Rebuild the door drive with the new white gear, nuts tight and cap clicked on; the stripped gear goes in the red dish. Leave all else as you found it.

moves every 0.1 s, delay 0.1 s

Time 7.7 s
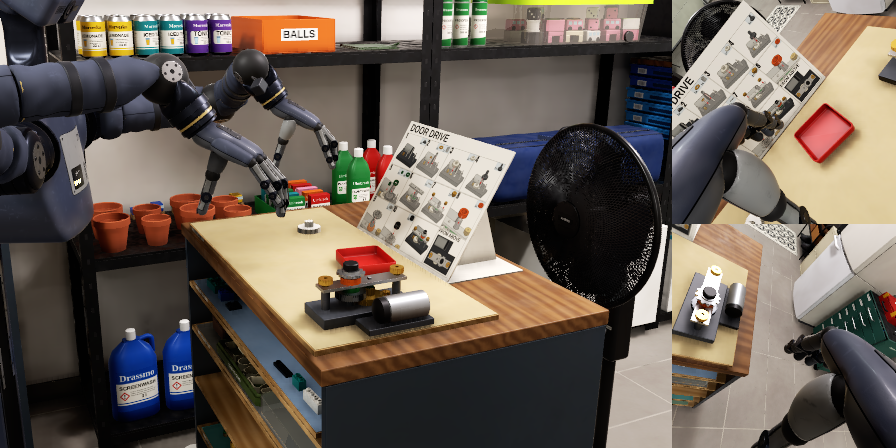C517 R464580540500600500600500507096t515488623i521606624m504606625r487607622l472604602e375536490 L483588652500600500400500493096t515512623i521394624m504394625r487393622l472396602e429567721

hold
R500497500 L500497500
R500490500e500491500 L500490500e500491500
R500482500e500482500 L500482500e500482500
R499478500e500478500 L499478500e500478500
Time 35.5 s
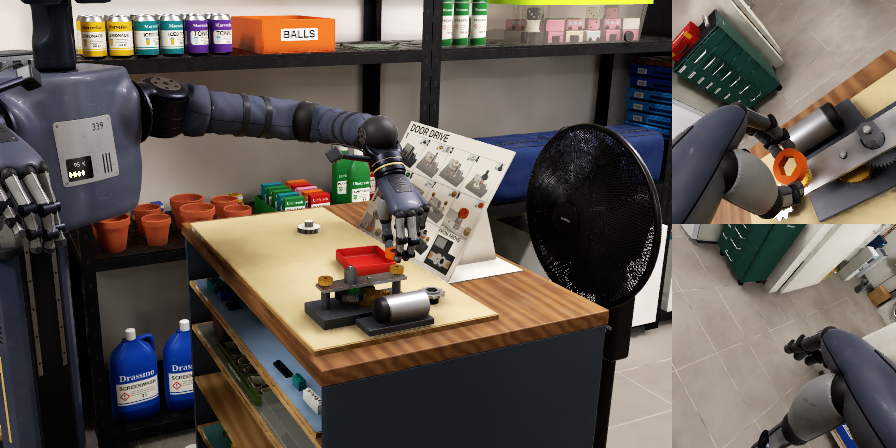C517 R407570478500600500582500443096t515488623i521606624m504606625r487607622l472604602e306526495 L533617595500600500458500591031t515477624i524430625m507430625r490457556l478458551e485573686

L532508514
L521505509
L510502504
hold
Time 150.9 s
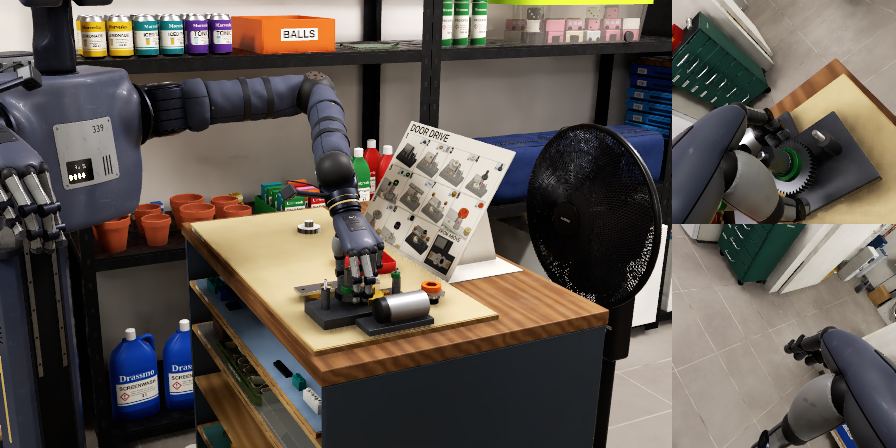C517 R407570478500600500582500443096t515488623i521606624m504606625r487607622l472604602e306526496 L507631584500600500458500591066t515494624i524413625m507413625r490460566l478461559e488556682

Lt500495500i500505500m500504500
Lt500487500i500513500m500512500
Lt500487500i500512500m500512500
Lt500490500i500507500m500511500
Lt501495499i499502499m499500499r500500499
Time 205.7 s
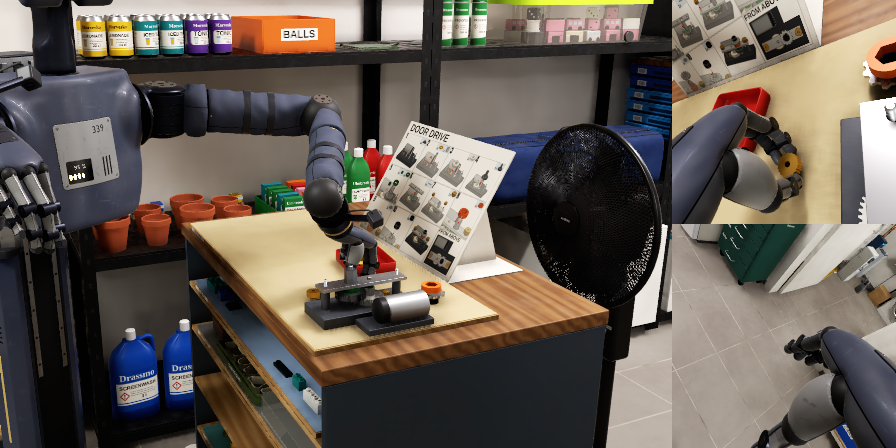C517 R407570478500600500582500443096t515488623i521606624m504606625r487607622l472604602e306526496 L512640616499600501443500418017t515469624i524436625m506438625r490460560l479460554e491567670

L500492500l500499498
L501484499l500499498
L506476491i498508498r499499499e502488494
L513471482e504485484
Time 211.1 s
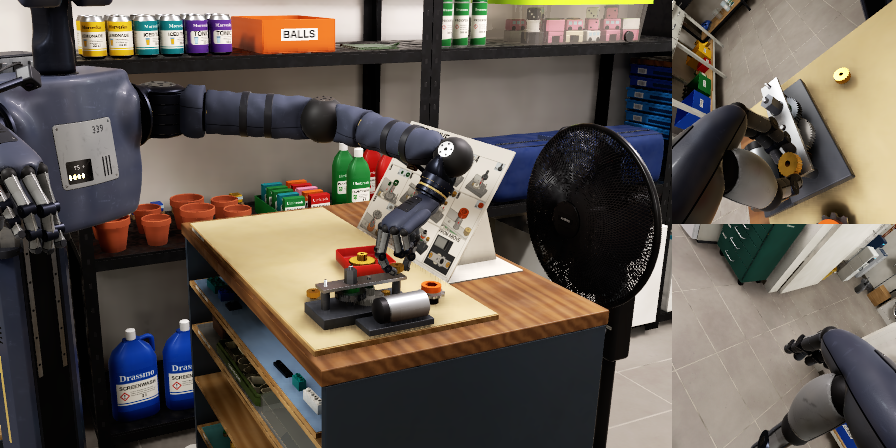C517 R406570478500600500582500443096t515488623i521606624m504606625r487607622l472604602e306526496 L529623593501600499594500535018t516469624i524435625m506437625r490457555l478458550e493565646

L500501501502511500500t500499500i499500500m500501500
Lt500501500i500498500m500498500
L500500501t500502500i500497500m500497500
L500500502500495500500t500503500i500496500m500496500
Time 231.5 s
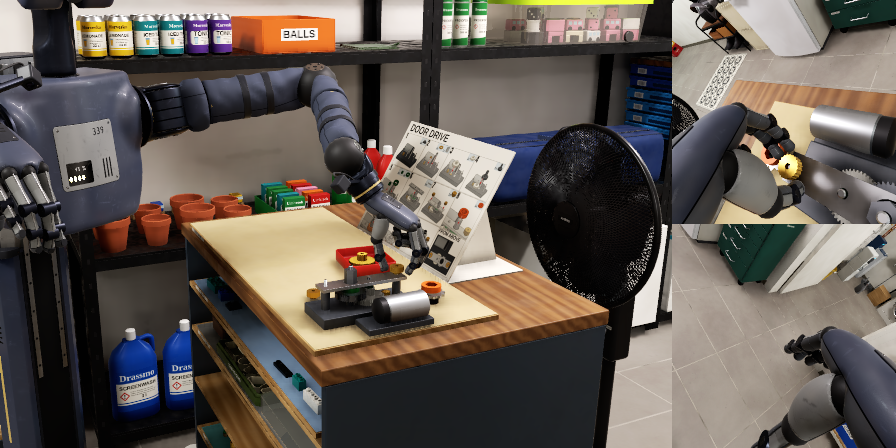C517 R406570478500600500582500443096t515488623i521606624m504606625r487607622l472604602e306527496 L528623594500600499400500505031t515476624i524430625m506430625r490460566l479461559e491550670

L500500500501446500500
L500501500501449501500e505503454
L499500500500457501500t500492500i500507500m500505500
L499500500500467501500t500490500i500510500
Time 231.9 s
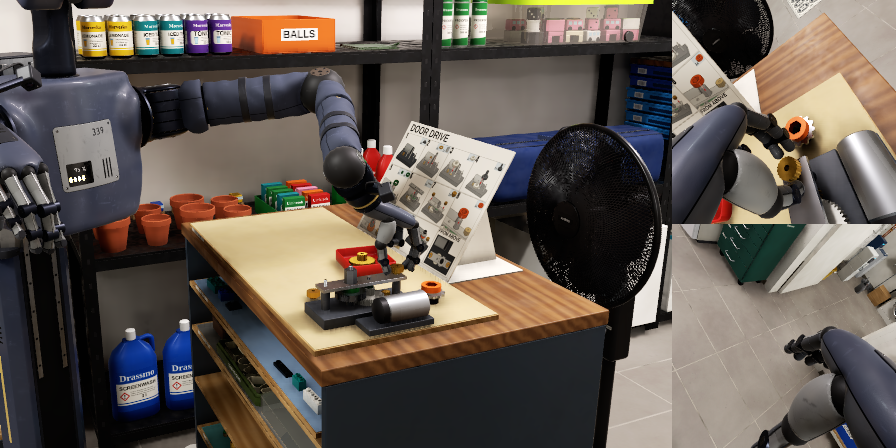C517 R407570478500600500582500443096t515488623i521606624m504606625r487607622l472604602e306527496 L529623594501600499424501434031t515476624i524430625m506430625r490460566l479461559e493552652

L499501500501480501500t500496500i500504500m500505500
L500500501501491500500t500503500i500504500m500505500
Lt501498500i499501500m500501500
Lt501492498i499503499m500501499r500500499
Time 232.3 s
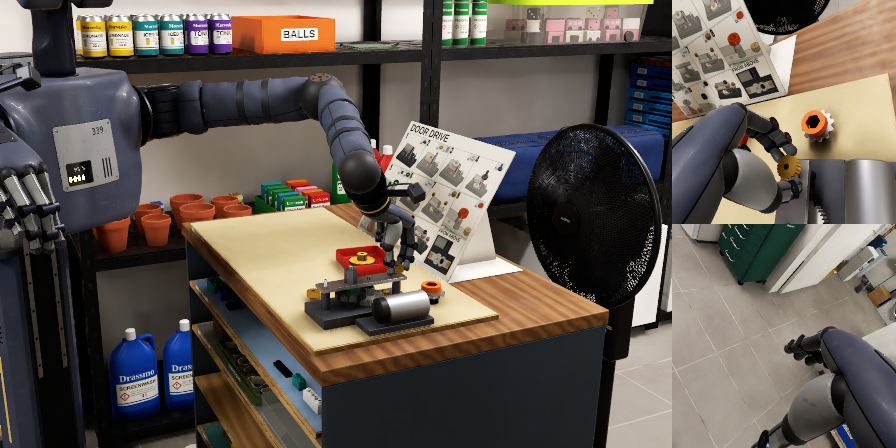C517 R406570478500600500582500443096t515488623i521606624m504606625r487607622l472604602e306527496 L528623594501600500444501417022t514474625i524437625m506436626r490460566l479461559e493553648

Lt501485497i499503499m500503498r500500497l500500498
L500500500500505501500t501484496i499505499m500505498l501500497
L500500501500514500500t501486496r500500497
L500500501500526500500i499507498m499506498r500500497l501499497
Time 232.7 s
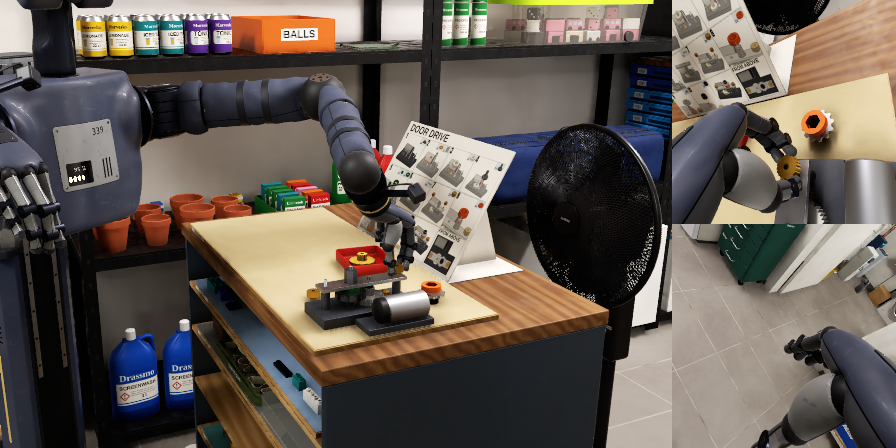C517 R406570478500600500582500443096t515488623i521606624m504606625r487607622l472604602e306527496 L528623594500600500439500421019t515471624i524437625m507436625r490460563l479461557e493553649

L501500501500538500500r500500497e498491531
L501500501500547500500t500487496r500500497l500500498
L500500501500552500500t499486496i499505498r500500497l500500498
L500500501500555500500e491499548
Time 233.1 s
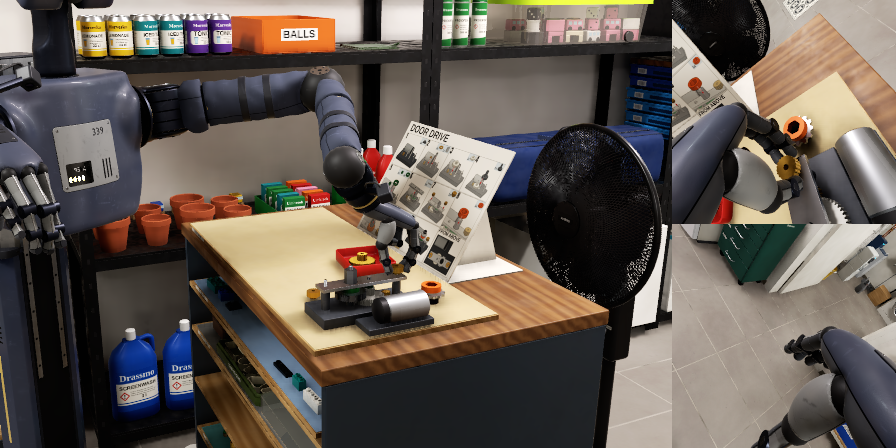C517 R406570478500600500582500443096t515488623i521606624m504606625r487607622l472604602e306527496 L528623594500600500405500468018t516471624i524438625m506437625r491460559l479460554e492551665

L501500501500555500500
L501500501500552500500m501504499r499499499l500499499
L500500501500547500500e489500531
L500500501500543500500e491495521
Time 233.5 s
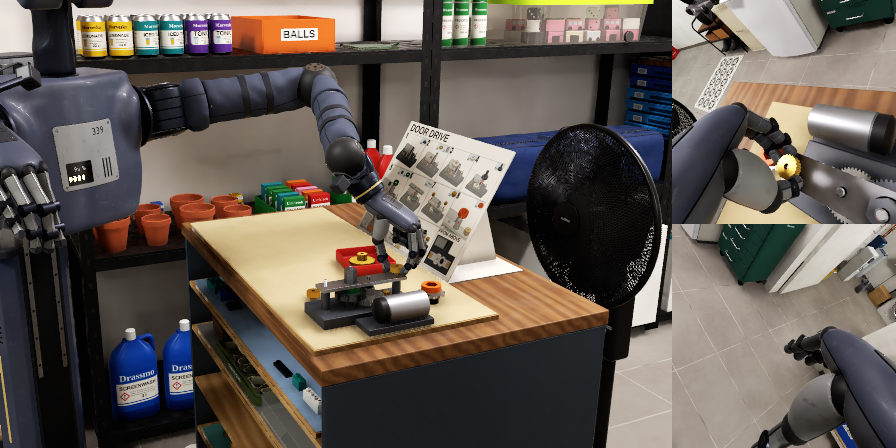C517 R406570478500600500582500443096t515488623i521606624m504606625r487607622l472604602e306527496 L528623594500600501410499544018t516470624i524437625m506437625r490460558l479460552e487551681

L501500501499539500500t498488497r500499499l500499499
L501500501499534500500
L501500501499531500500
L501500500500532500500m499505498r500499499
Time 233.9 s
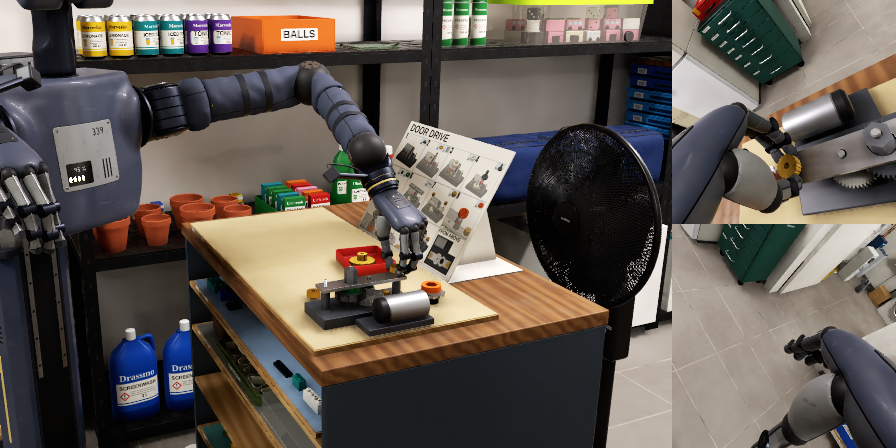C517 R406570478500600500582500443096t515488623i521606624m504606625r487607622l472604602e306527496 L528623594500600501446499584018t515470624i524437625m507436625r490459557l478458551e486551685

L501500500500533500500e502522500
L501500500500534500500
L501500501499536500500
L501500500500542500500
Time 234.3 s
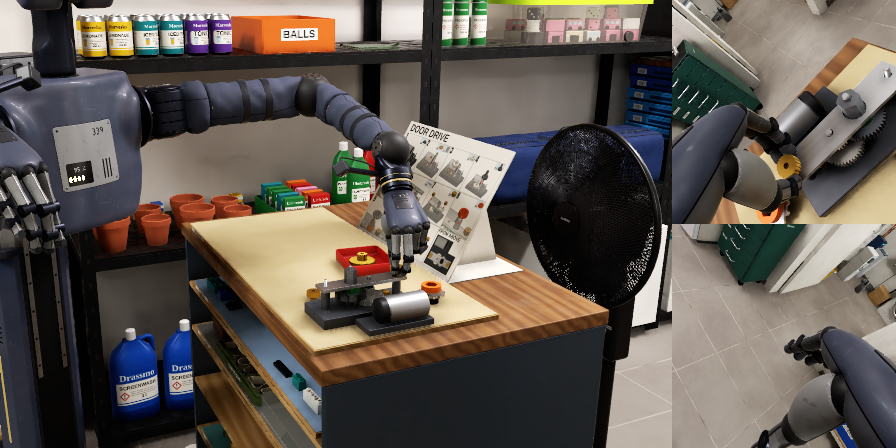C517 R406570478500600500582500443096t515488623i521606624m504606625r487607622l472604602e306527496 L528623594501600501492499600018t515470624i524437625m506437625r490458556l478458551e487559683

L501500500500548501500
L501501500500552501500t497489497i499508499r500499500
L501501499500553501500e511506445
L501500499500552500500
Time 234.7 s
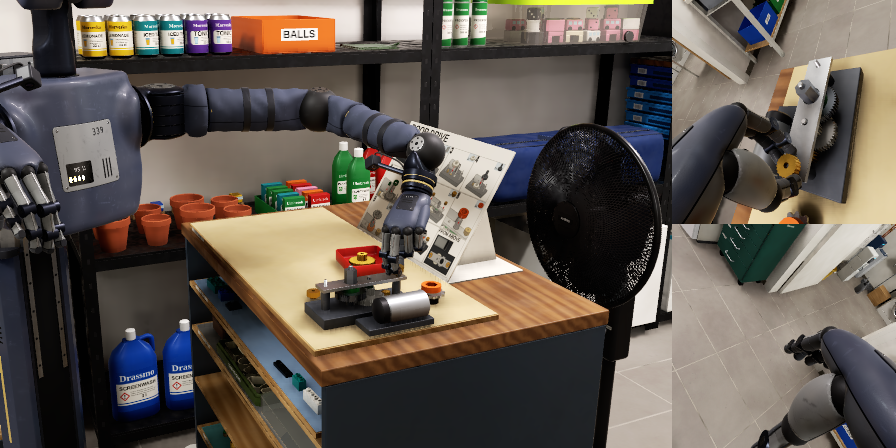C517 R406570478500600500582500443096t515488623i521606624m504606625r487607622l472604602e306527496 L528623594501600500559499580018t514469624i524437626m506436625r490457556l478458551e492564665

L501500499501549500500
L500500499501539500500
L500500499501527500500t499492498i499505498m500505498
L500500500501515500500t500497499i500502499m500501499
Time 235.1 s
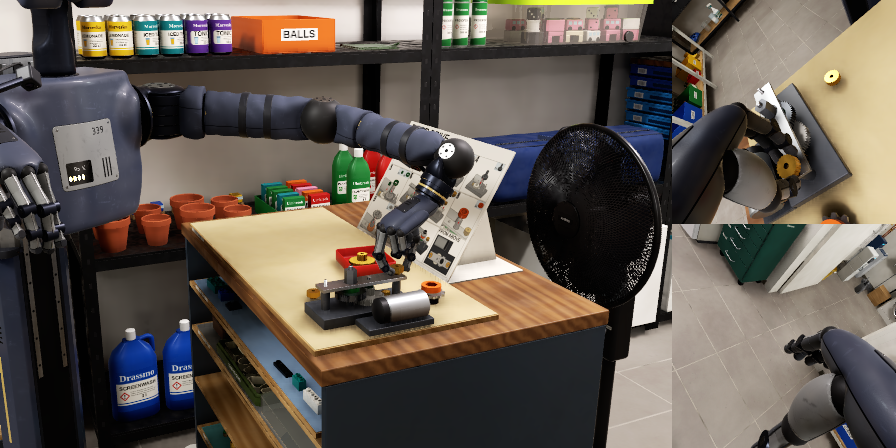C517 R407570478500600500582500443096t515488623i521606624m504606625r487607622l472604602e306527496 L528623594501600500595499530018t513470624i524437626m506436625r490457556l478458551e493565645

L500500500500506500500t500501500i500499500m500499500
Lt500502500i500497500m500498500
L500500500500498500500t500503500i500496500m500497500
L500500500501490500500t500504500i500496500m500496500e501497509
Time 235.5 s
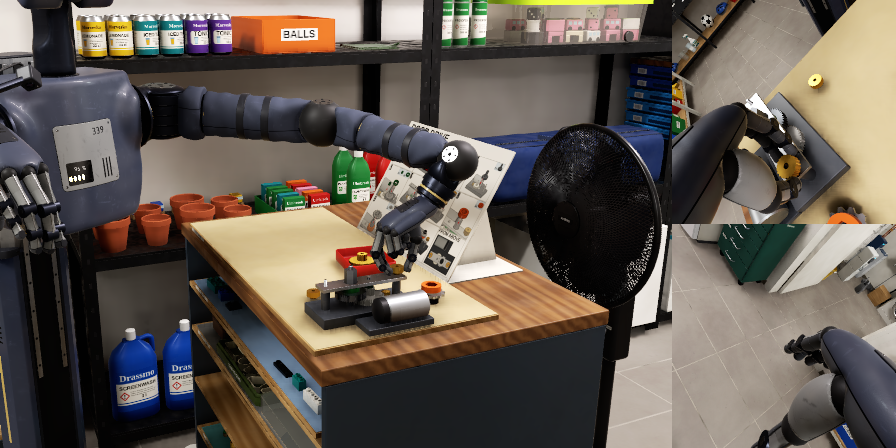C517 R407570478500600500582500443096t515488623i521606624m504606625r487607622l472604602e306527496 L528623594501600500598499521022t513472624i524435626m506434625r490457556l478458551e493565644

L500500500500481500500t501504500i500494500m500495500r500501502l500501501
L500500500499468500500i499496500m501497500r500502506l501502505
L500500501499456500500r500501504l500501504e499496552
L500500501499449500500t501501500l500501502
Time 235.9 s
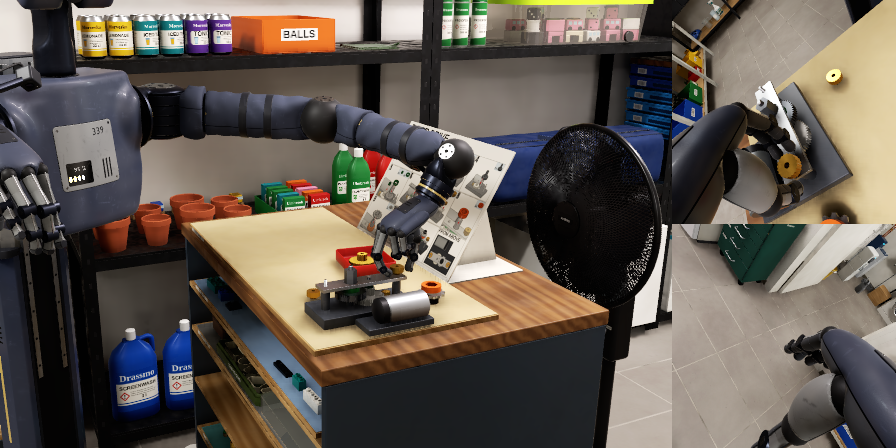C517 R407570478500600500582500443096t515488623i521606624m504606625r487607622l472604602e306527496 L528623594501600501584499555032t514476624i524429626m506429625r490459560l479460554e493564658

L500499501499447500500i500501500r500500502l500500502
L499499500499447500500
Re500501500 L499499499499448499500e487485543
L499499499498455499500r500500502l500500502
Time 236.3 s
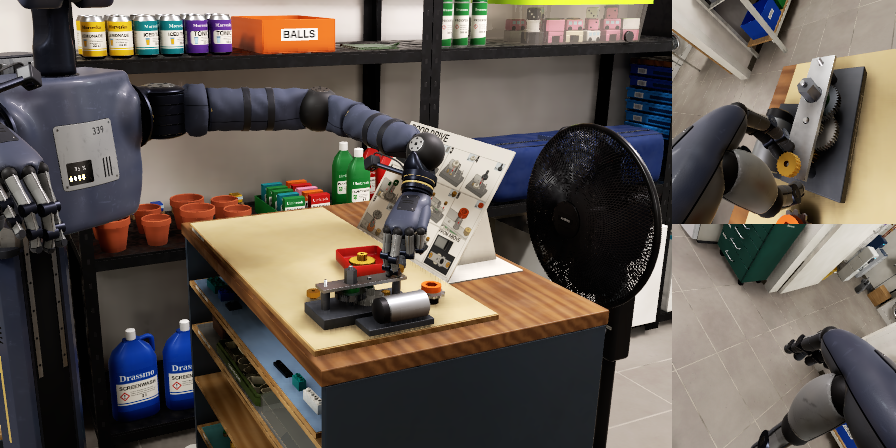C517 R407570478500600500582500443096t515488623i521606624m504606625r487607622l472604602e306527496 L528623594500600502521498598032t515477624i523430626m506429625r490459563l478460557e489560680

L500499500498463500500e491484520
L500500500499466500500r500500502
L500500499500467500500l501500501
L499500499500468500500r500501501
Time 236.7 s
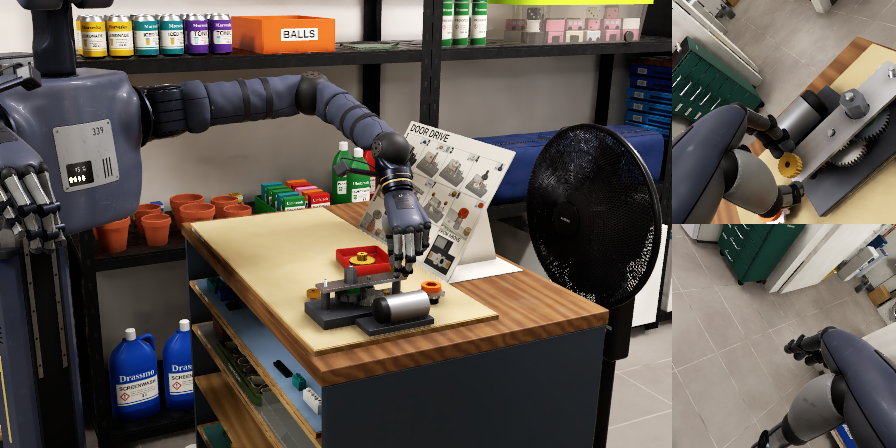C517 R407570478500600500582500443096t515488623i521606624m504606625r487607622l472604602e306527496 L528623594500600501465499594032t515477624i524430626m506429625r490459565l478460559e486554685

L499499500499468500500r500501501e499498502
L500499500499467500500
L501500500500463500500
L501500499500460499500
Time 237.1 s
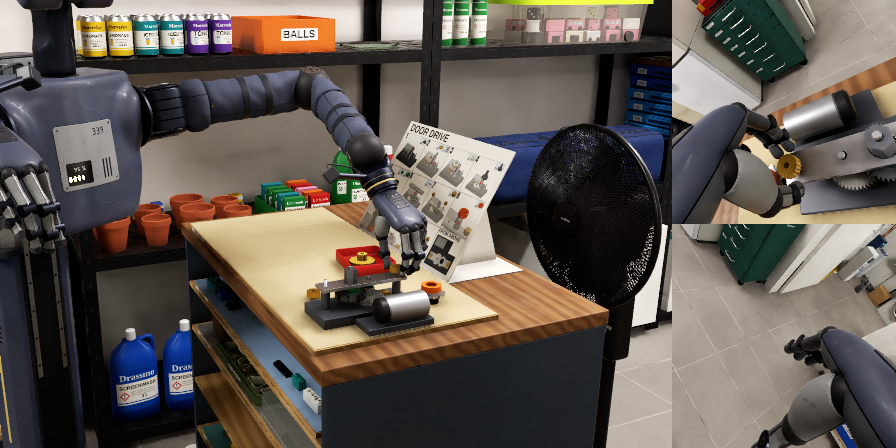C517 R406570478500600500582500443096t515488623i521606624m504606625r487607622l472604602e306527496 L528623594500600500425500567032t515477624i524430626m507429625r490460566l479460559e486553684

L501500499500455499500
L500500500500449500500e512499465
L500500499500446500500
L500499499500445500500e511498450
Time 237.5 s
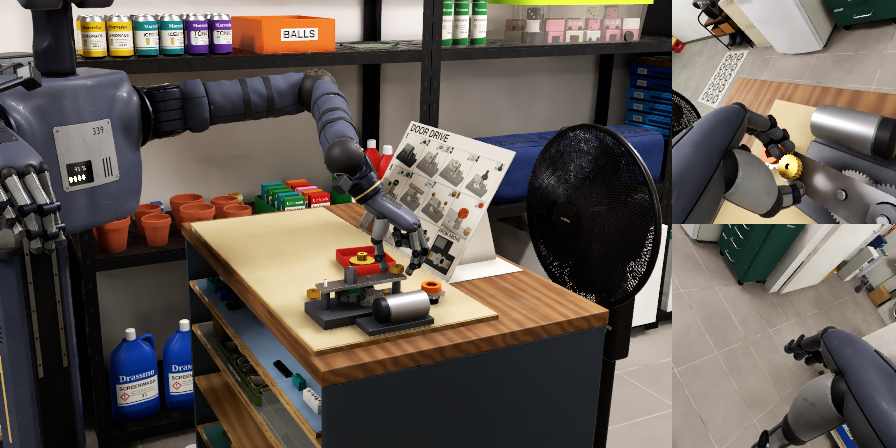C517 R406570478500600500582500443096t515488623i521606624m504606625r487607622l472604602e306527496 L528623594500600499400500503032t515477624i524430626m507429625r490460566l479460559e491554670

L500500500500447500500
L500500500501449500500t500499500i500502500
L499501500501457501500t500495500i500506500m500509500e503507461
L499501500501469501500i500506500m500510500
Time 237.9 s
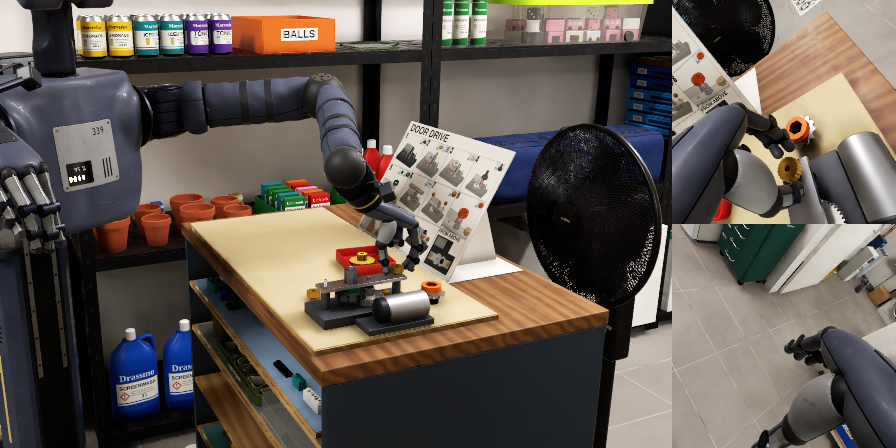C517 R406570478500600500582500443096t515488623i521606624m504606625r487607622l472604602e306527496 L528623594501600499426501433031t515476624i524431626m507430625r490460566l479460559e493555652

L499500500500482501500t500495500i500506500m500505500
L499500500500492501500t500498500i500502500
Lt501494499i500502499m500502499r500500499l500500499
Lt501489497i499504498m499506497r500500497l500500497
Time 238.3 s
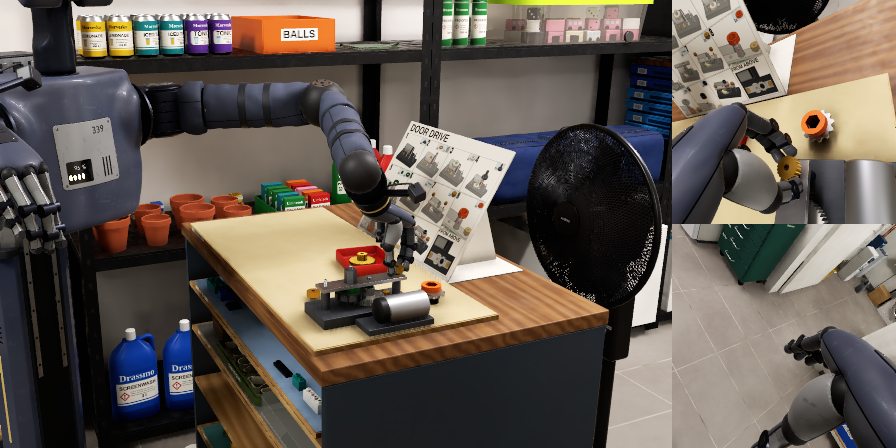C517 R407570478500600500582500443096t515488623i521606624m504606625r487607622l472604602e306527496 L528623594500600500444500417022t515473625i524437626m507436626r490460566l479460559e493556648

Li499505498
L500500501500506500500t501491498m500506498r500500497l501500498
L500500501500515500500r500500497l501499498
L500499501500527500500t500492498l500499498e499491521
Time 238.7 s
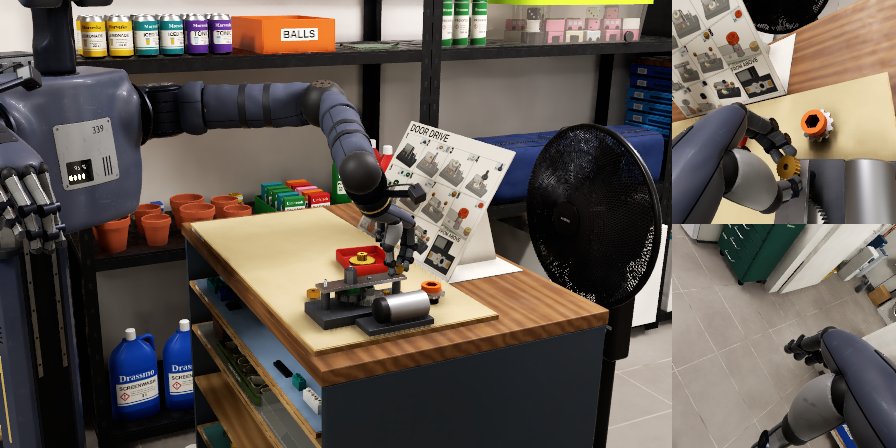C517 R407570478500600500582500443096t515488623i521606624m504606625r487607622l472604602e306527496 L528623594500600500438500421019t516471624i523437625m506437625r490460562l479460556e493556651

L500499500500539500500r500500497l500500498
L500500500500548500500l500500498
L500500501500552500500t499490497i500505499r500499497l500500498e493496547
L500500501500554500500t499488497m499506498l500499498
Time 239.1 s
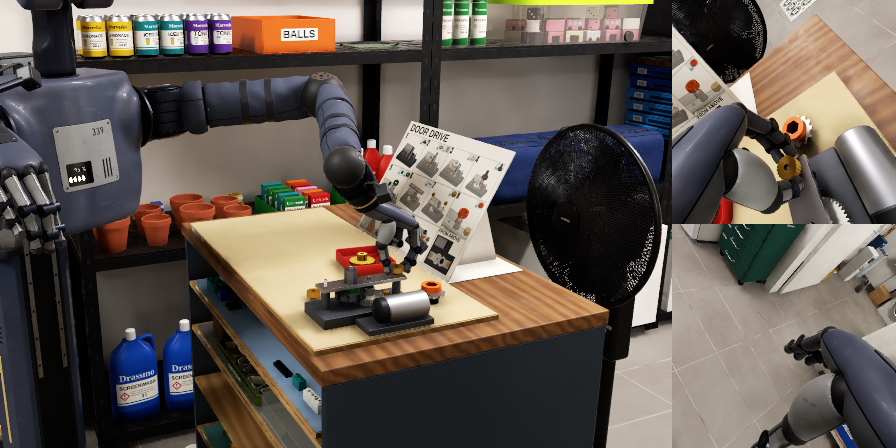C517 R407570478500600500582500443096t515488623i521606624m504606625r487607622l472604602e306527496 L528623594500600500404500471019t516472624i523438625m507437625r491460559l479460553e492553667

L500500501500554500500t499487497i499506499
L500500501500551499500r499499499l500499499e488503538
L500500501500546499500i499506498e489498529
L500500501500542501500t498488496r499499499
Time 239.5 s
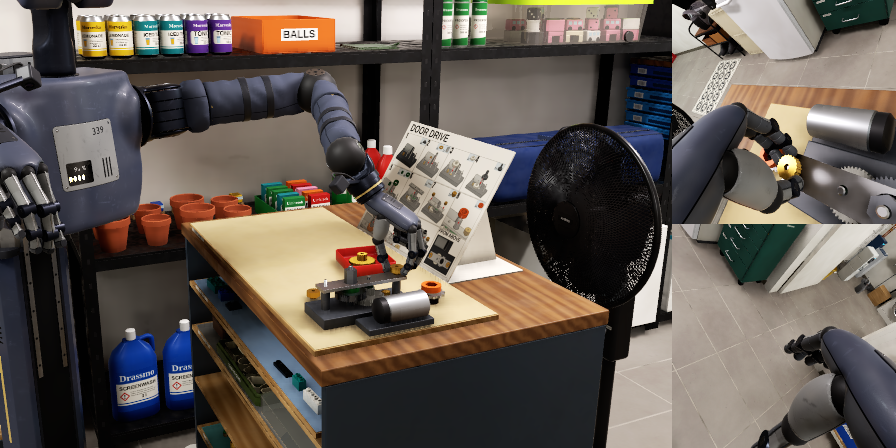C517 R406570478500600500582500443096t515488623i521606624m504606625r487607622l472604602e306527496 L528623594501600501411500546019t516471624i524437626m506437625r490459557l478458552e487553682

L501500501500537501500e494497513
L501500501499533501500
L501500501499532500500
L502500501500532500500
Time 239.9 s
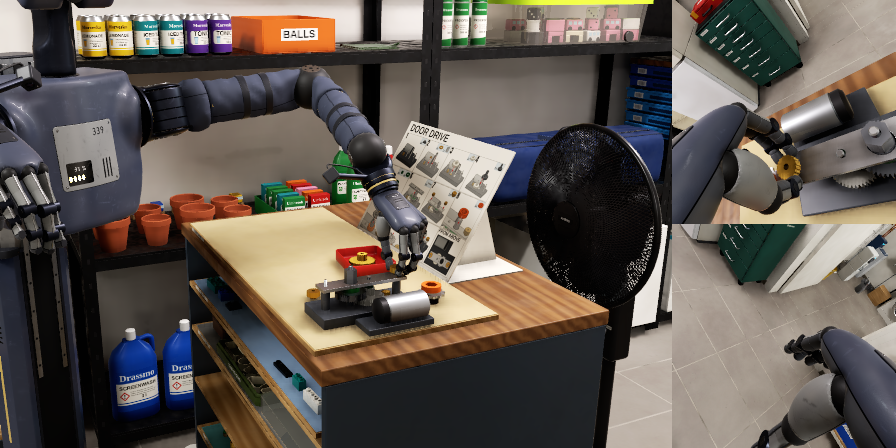C517 R406570478500600500582500443096t515488623i521606624m504606625r487607622l472604602e306527496 L528623594501600501448500586019t515471624i524438625m506437625r490458556l478458551e486554686

L502500501500533501500e503521497
L501500501500533501500
L501500501500536501500
L501500501500543501500
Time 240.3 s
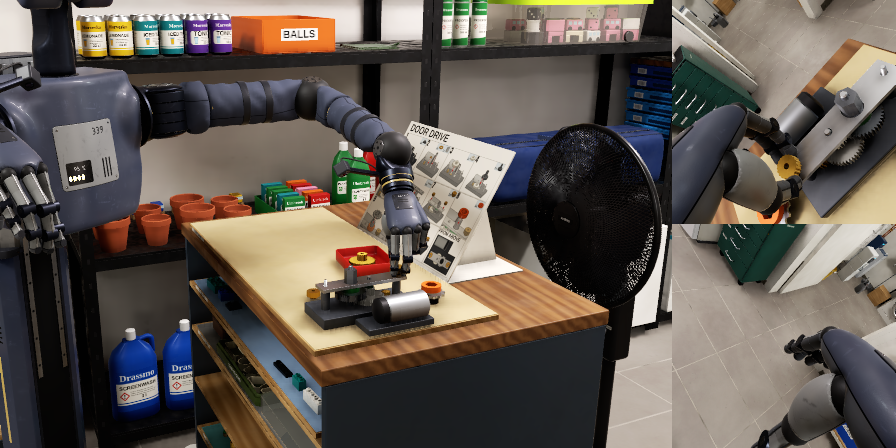C517 R406570478500600500582500443096t515488623i521606624m504606625r487607622l472604602e306527496 L528623594501600501495499600018t515471624i524437625m506437625r490458556l478458551e488561682

L501500501500548501500
L501500500500552501500
L501500500501553501500t499489497i498507498m500507497r500499499
L501500500501552501500e508501438
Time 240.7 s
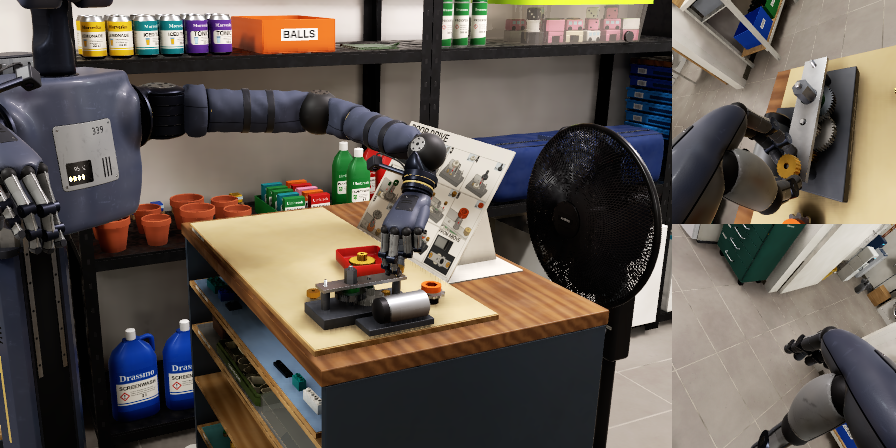C517 R406570478500600500582500443096t515488623i521606624m504606625r487607622l472604602e306527496 L528623594502600500563499578018t515470624i524437625m506437625r490458556l478458551e493566664

L501500500501546501500
L501499500501535501500
L500500500501524501500t499493498i499505498m500505498
L500500500501513500500t500498500i500501500m500501500
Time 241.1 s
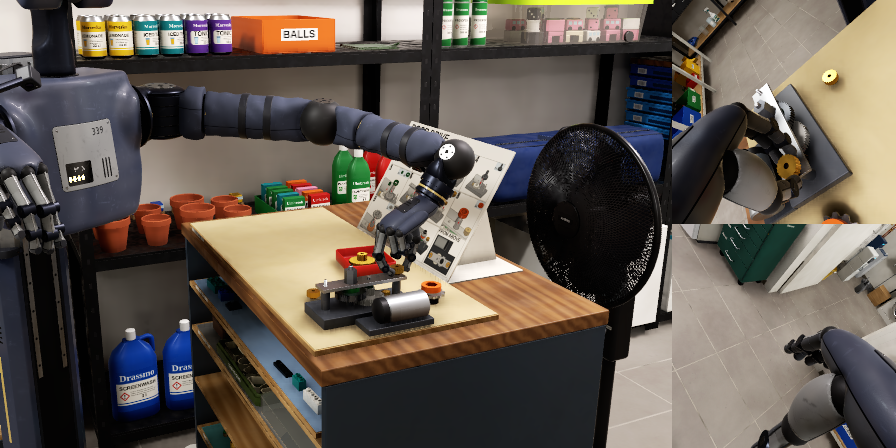C517 R406570478500600500582500443096t515488623i521606624m504606625r487607622l472604602e306527496 L528623594501600499596500528018t515470624i523437625m506437625r490457556l478458551e493566645

Lt500501500i500499500m500499500
Lt500502500i500497500m500498500
L500500500501496500500t500503500i500497500m500497500
L500500500501488500500t500504500i500495500m500495500r500501501l500500501
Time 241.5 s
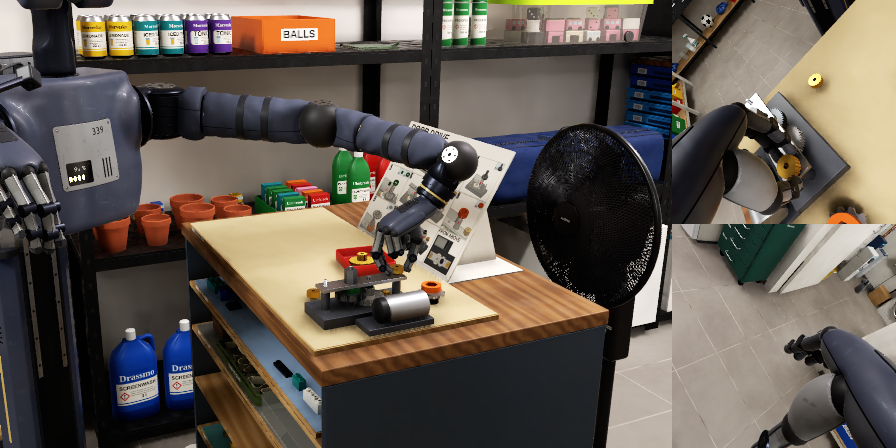C517 R406570478500600500582500443096t515488623i521606624m504606625r487607622l472604602e306527496 L528623594501600500598499522023t515472624i524434625m506434625r490457556l478458551e493566644

L500500500500478500500r500501504l501502503
L500500501499466500500r500501503l500501503e500498542
L500500501499455500500t500501500m501499500r500501506l501502505
L500499501499449500500
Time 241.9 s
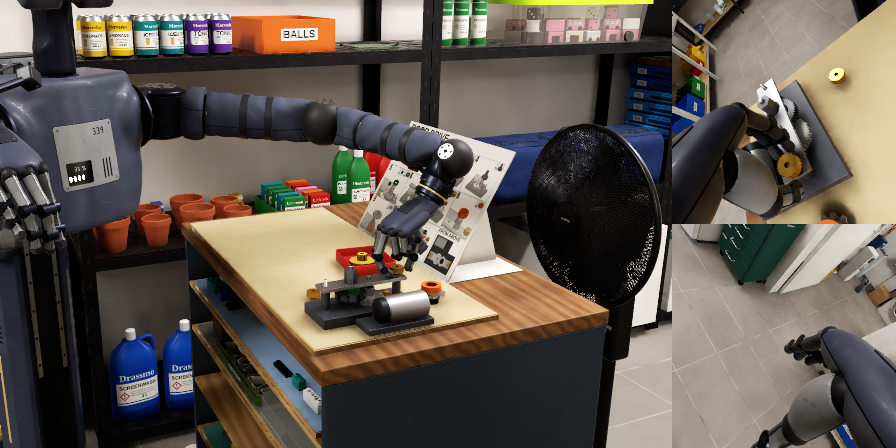C517 R407570478500600500582500443096t515488623i521606624m504606625r487607622l472604602e306527496 L528624594501600501582499558031t515476624i524430625m506430625r490459559l478460554e493565660

L499499501499447500500r500500504l501501504e489494558
L499499500498447500500r500500502l500500502
L499499499498449500500r500500502l500500502e487486542
L499499500499456500500
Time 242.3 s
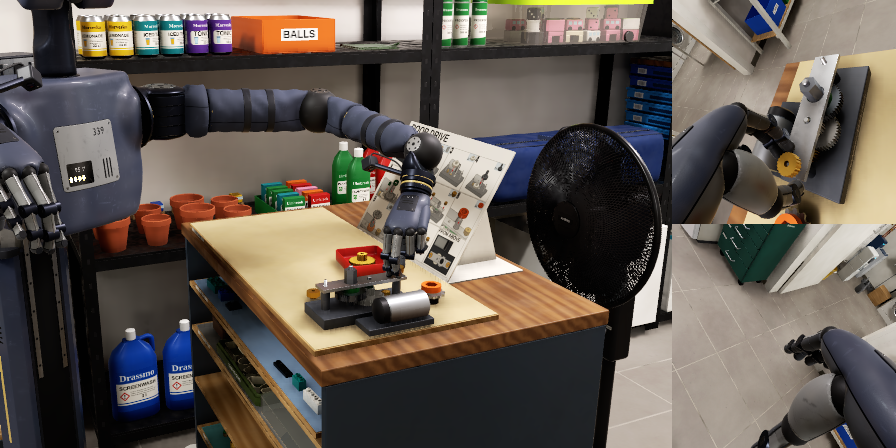C517 R407570478500600500582500443096t515488623i521606624m504606625r487607622l472604602e306527496 L528623594501600501518499598031t515476624i524430625m507430625r490459564l479461559e488562681

L499500500499462500500r500500501
L500500500499465499500e494486512
L500499499499467499500
L499499499499467500500e499487500
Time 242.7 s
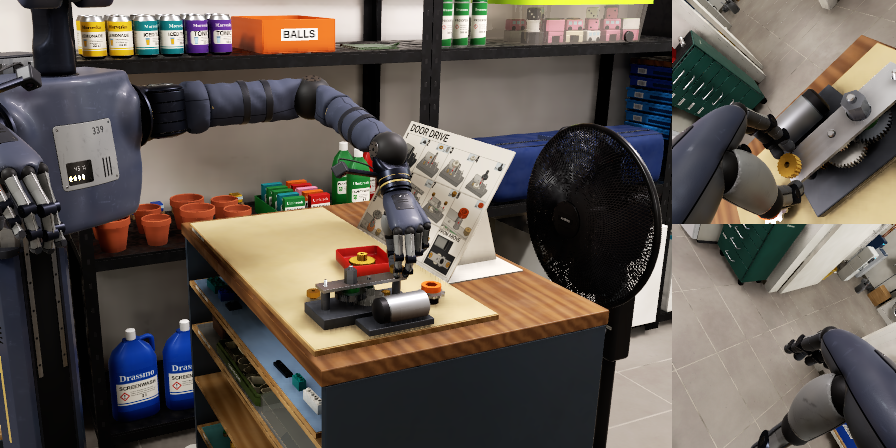C517 R407570478500600500582500443096t515488623i521606624m504606625r487607622l472604602e306527496 L528623594501600501462500592031t515476624i524430625m507430625r490459565l479461560e486556686

L499500500499467501500
L500500500500465500500
L501500500500461500500
L501499499500457499500e509496477
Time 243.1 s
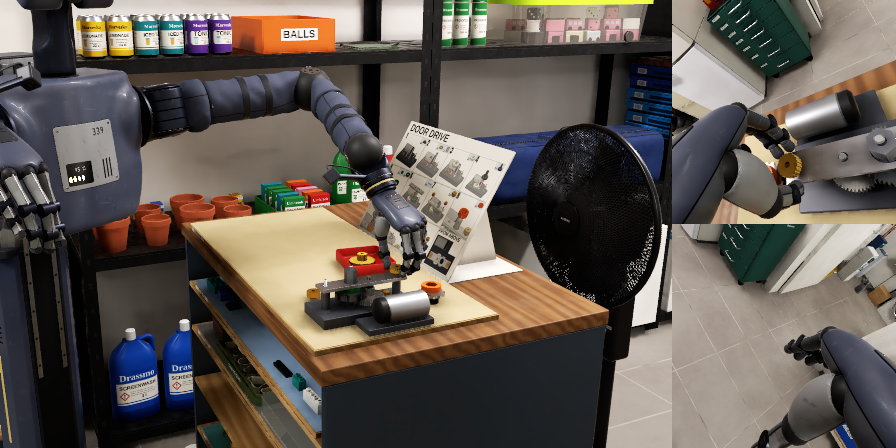C517 R406570478500600500582500443096t515488623i521606624m504606625r487607622l472604602e306527496 L528623594500600500422500562031t515476624i524430625m507430625r490459565l479461560e487554684

L501500499500452500500
L500500499500448500500
L500500500500446500500e512499452
L500500500500446500500
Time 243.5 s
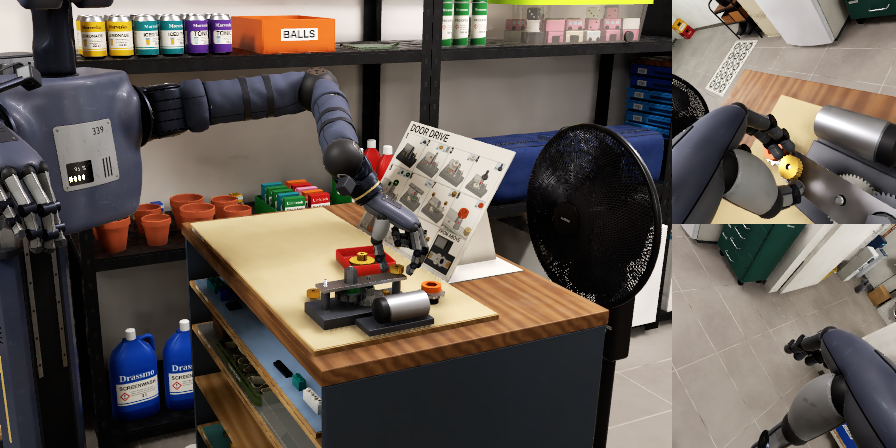C517 R406570478500600500582500443096t515488623i521606624m504606625r487607622l472604602e306527496 L528623594500600499400500495031t515476624i524430625m507430625r490459565l479461560e491553668

L500500500500448500500e507503451
L499501500501451501500t500497500i500504500m500505500
L499500500501461501500t500491500i500505500
L499500500501474501500i500505500m500506500
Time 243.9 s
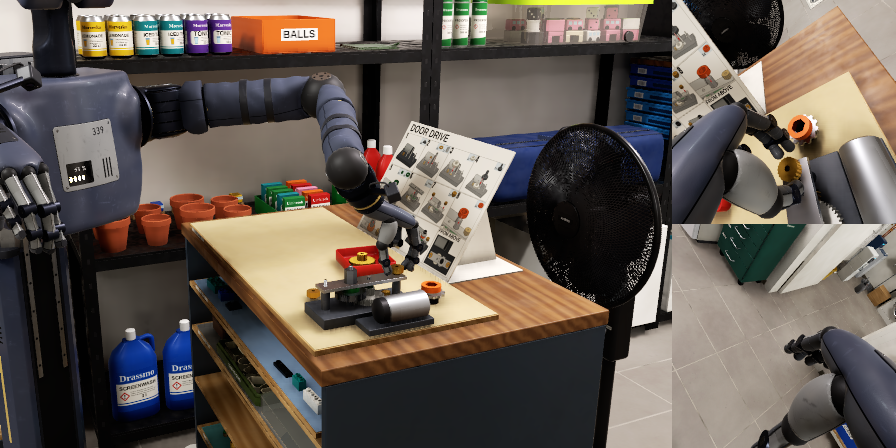C517 R407570478500600500582500443096t515488623i521606624m504606625r487607622l472604602e306527496 L528623594501600500430500429027t515474624i524432625m507432626r490459565l479461560e493555651

L500500500500487500500t500502500i500505500m500506500
L500501501500495500500i500505500
Lt501494499i500501500m500502499
Lt501488498i499502499m499503498r500500498l500500498
